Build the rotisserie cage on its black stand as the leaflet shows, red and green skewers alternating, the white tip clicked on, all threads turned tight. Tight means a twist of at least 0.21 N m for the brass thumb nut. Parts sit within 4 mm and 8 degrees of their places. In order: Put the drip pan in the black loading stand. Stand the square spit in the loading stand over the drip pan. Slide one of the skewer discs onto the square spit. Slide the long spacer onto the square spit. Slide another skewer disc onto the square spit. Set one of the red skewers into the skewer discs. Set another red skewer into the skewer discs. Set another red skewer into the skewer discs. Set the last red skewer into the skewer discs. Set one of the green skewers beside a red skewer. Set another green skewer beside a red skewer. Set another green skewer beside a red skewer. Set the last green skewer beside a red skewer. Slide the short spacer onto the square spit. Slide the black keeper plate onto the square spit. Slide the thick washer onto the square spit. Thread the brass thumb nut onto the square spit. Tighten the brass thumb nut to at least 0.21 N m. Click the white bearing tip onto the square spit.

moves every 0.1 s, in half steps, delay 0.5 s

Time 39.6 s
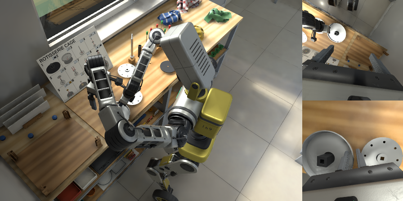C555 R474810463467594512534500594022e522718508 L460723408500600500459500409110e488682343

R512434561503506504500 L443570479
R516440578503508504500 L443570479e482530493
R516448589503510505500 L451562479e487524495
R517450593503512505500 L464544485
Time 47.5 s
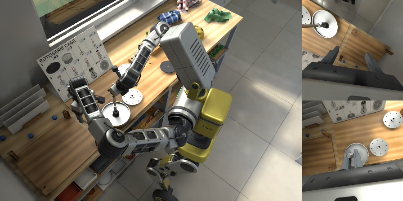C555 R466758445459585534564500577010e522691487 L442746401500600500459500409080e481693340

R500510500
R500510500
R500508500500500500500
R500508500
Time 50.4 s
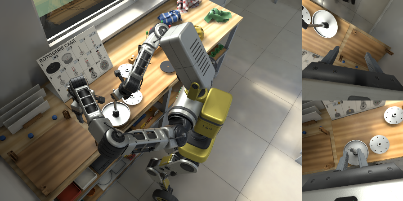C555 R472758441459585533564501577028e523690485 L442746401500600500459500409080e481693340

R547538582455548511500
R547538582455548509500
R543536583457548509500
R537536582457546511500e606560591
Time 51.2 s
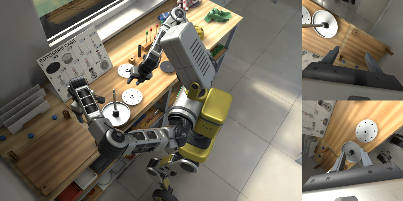C555 R492765468459591508590539517044e544696523 L442746401500600500459500409080e481693340

R484532593457548511500
R478534594457546511500
R472534595457546511500
R470532596457548511500
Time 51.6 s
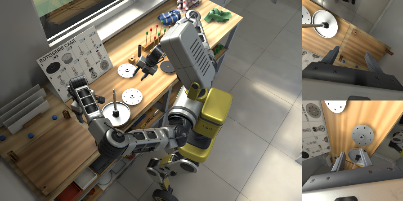C555 R497774489450587492583544465044e575714543 L442746401500600500459500409080e481693340

R472530595458548513500
R474532595458546513500
R474532593459544510500
R478532574469536508500
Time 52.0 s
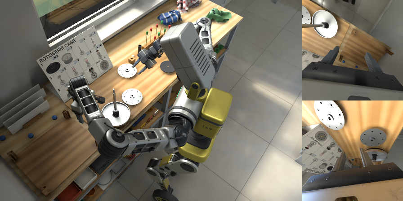C555 R492781509440578485560531426044e591725544 L442746401500600500459500409080e481693340

R488532539483520506500e486504503
R497526515495508503500
hold
R500504500500500500500
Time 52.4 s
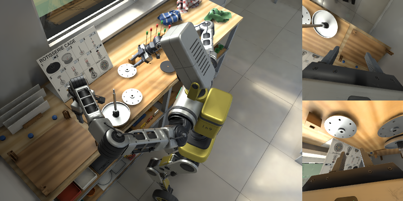C555 R487788527429569484531510406044e595728544 L442746401500600500459500409080e481693340

hold
hold
hold
R491516496
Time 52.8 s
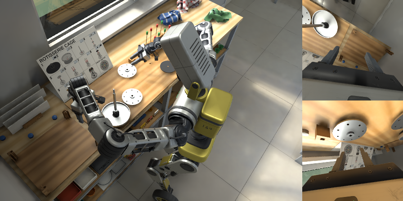C555 R485794535425564486518500402044e593729544 L442746401500600500459500409080e481692340

R482536493
R476552495
R472558493
R476550495
R483536497
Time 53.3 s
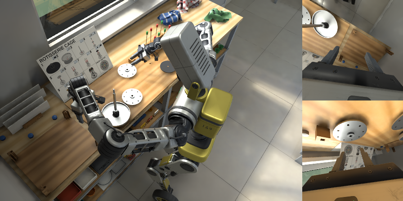C555 R485794535424564486518500402044e591730544 L442746401500600500459500409080e481692340

R487526498
R489520498
R494512501
R498504500
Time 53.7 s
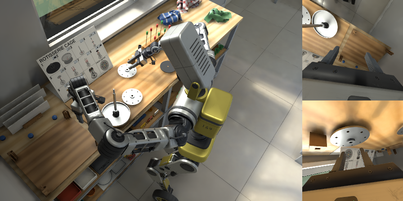C555 R480804534425564486518500402044e584733545 L442746401500600500459500409080e481692340

hold
R500500500500500500460
R500500500500500500460
R502500500500500500471
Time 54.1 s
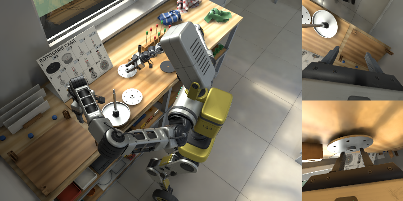C555 R477810533425564486518500402044e579736544 L442746401500600500459500409080e481692340

hold
hold
hold
R500478500e500484502
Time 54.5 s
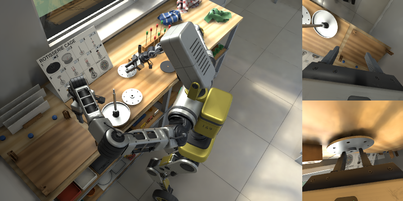C555 R477811533425564486518500402029e578736544 L442746401500600500459500409080e481692340

R499454496500496498500e507476503
R491436477500486500500
R489434455500474500500
R489438445500466500500
R488440441500462502500
R488444439500462502500
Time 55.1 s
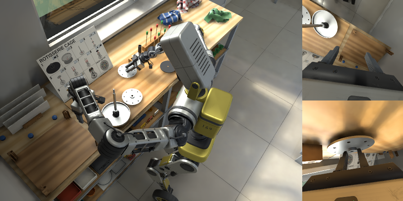C555 R477810533425564486518500402029e579735544 L442746401500600500459500409080e481693340

R488444439498464500500
R488444439498464500500
R488444441500464500500
R488444443500464500500
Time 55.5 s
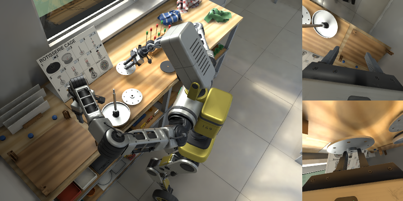C555 R475794524430565471538500407029e580733544 L442746401500600500459500409080e481693340

R490444443500464500500
R490444443500464500500
R490446443500464500500e451482488 Le502500500
R491446445500464500500e448478484
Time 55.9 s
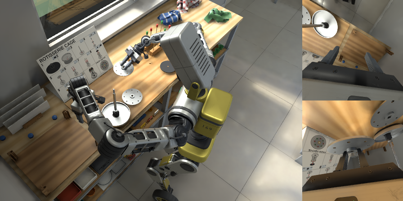C555 R472784512439564454559500419029e576732544 L442746401500600500459500409080e481693340

R491444445500464500500
R491444445498464500500
R491444445498464500500
R491446447500464500500
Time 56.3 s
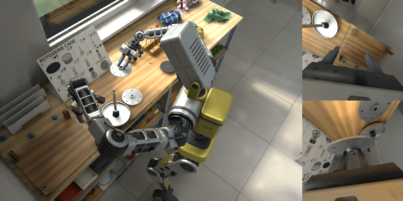C555 R470770498456565438581500441029e564729542 L442746401500600500459500409080e481693340

R491446447500464502500
R493444446500464500500
R493444446500464500500
R491446447500466500500
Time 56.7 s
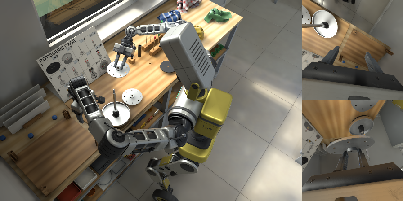C555 R468760487472564429593499463029e555726538 L442746401500600500459500409080e481693340

R492454453500468500500
R495476466498476500500
R496500482498488500500
R499508494500496500500
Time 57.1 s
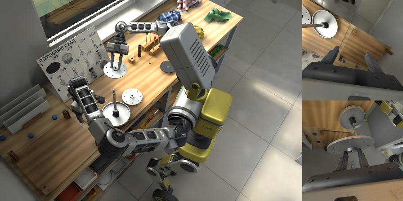C555 R466746474495564424600499493029e538720527 L442746401500600500459500409080e481693340

hold
hold
R500500500
R502500498
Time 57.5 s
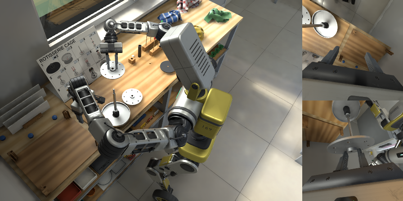C555 R465739465511564424599500514029e529718518 L442746401500600500459500409080e481693340

R504504479
R506506458
R510510437e500498498
R511510424e494496493
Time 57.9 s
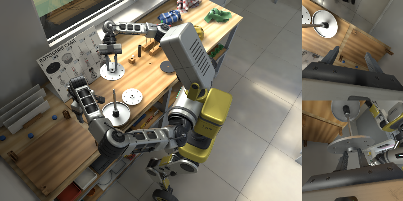C555 R465739465512564424599500515029e528718518 L442746401500600500459500409080e481693340

R512510428e490502490
R510510441500498500500e489504488
R506510460e494500491
R503512475
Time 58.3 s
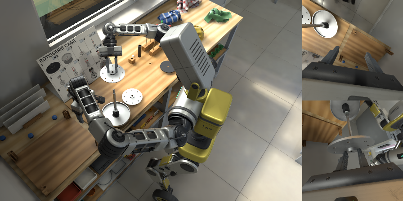C555 R466741458512564424599500515029e528718517 L442746401500600500459500409080e481693340

R502516487
R501522496
R502532500
R500540500
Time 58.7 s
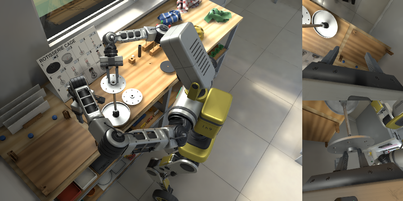C555 R468743444512564425599500516029e526718515 L442746401500600500459500409080e481692340

R500538500
R500536500
R500548500
R500564502
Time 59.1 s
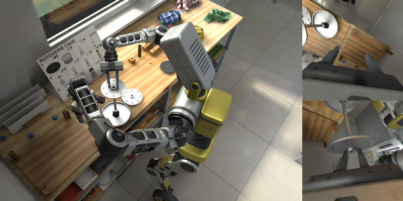C555 R469748441512564424599500516029e526721515 L442746401500600500459500409080e481693340

R500578502
R500588500
R500594500
R500590500e501542494
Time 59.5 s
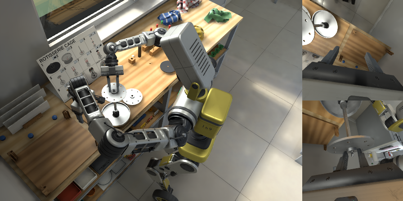C555 R468756441512564424599500516029e526726516 L442746401500600500459500409080e481692340

R500578500e498532492
R500564500
R500544500
R500528500
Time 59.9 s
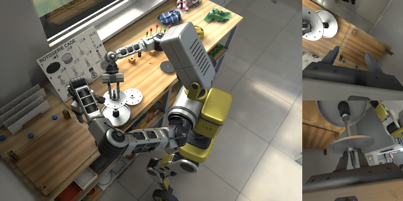C555 R469774441512564424599500516029e526736515 L442746401500600500459500409080e481693340

R500512500
R500504500
hold
hold
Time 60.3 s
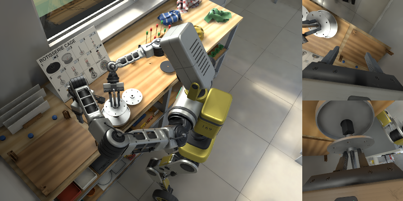C555 R469790441512564424599500516029e526742514 L442746401500600500459500409080e481693340

R500500500
hold
hold
hold
hold
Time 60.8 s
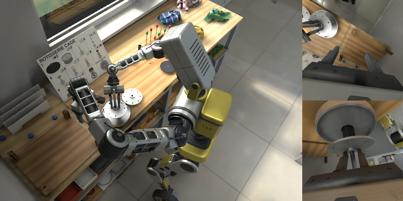C555 R468793441512564424599500516029e526743513 L442746401500600500459500409080e481693340

hold
hold
hold
R500500500500500500511
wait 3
R499496504
R496484521
R495468544
R496456570506500501500
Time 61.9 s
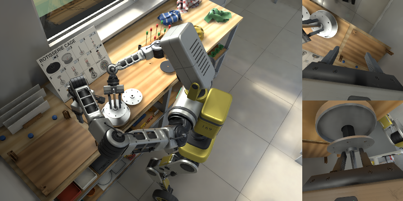C555 R468793441512564424599500516040e526743513 L442746401500600500459500409080e481693340

R502454589515500503503
R517474603530500506500
R531496612544500507500
R538504615551498508500e541438541
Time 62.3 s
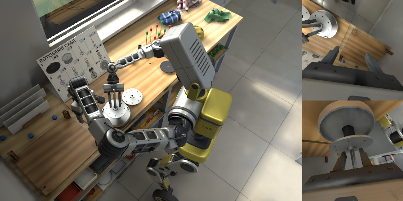C555 R468789446512564424599500516040e527741515 L442746401500600500459500409080e481693340

R538504617553498508500
R536502617553500508500
R536502617553500508500
R536500617553498508500
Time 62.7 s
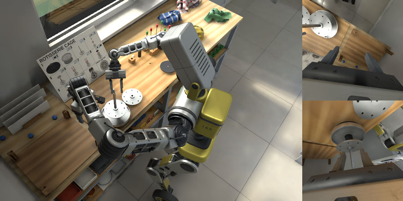C555 R470783465510576436599501515043e531734522 L442746401500600500459500409080e481693340

R536500619553498508500
R536498619551498508500e547468519
R536496617551500508500e548468517
R534494618553500508500
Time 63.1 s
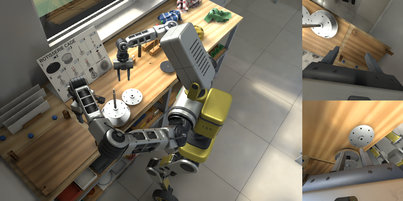C555 R479784494503597475599501516043e544720532 L442746401500600500459500409080e481693340

R534494618553500508500
R536492617553498508500
R536490617551498508500
R535492613551500510500e546520517
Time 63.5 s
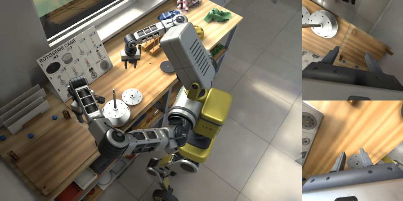C555 R486784516498600508598501517043e552715536 L442746401500600500459500409080e481693340

R531494602547500509500e544536518
R522510567531500504500e531538514
R511520533516500501500
R502516512
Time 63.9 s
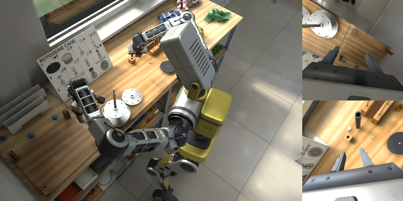C555 R494782542492589546598500518043e562712539 L442746401500600500459500409080e481693340

hold
hold
R500502502
R497514513
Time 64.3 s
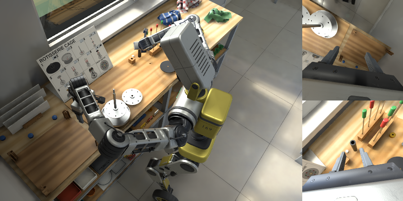C555 R500783561488571569598500518043e571719543 L442746401500600500459500409080e481693340

R495528526
R495536534
R493538536500500502500
R495534534
R496530529
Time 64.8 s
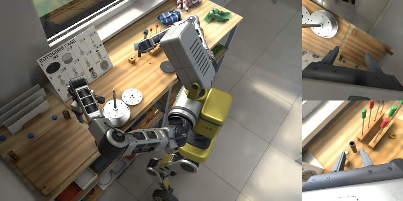C555 R500784562487571569598500518043e571720543 L442746401500600500459500409080e481693340

R495524526
R496520519
R498510511
hold
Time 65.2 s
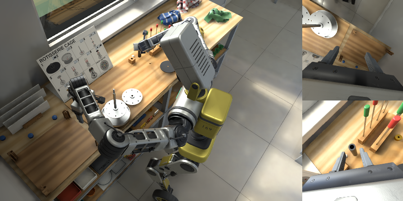C555 R498792569487571569598500518043e569723543 L442746401500600500459500409080e481693340

hold
R500500500500500500460
R500500500500500500460
R500500500500500500466
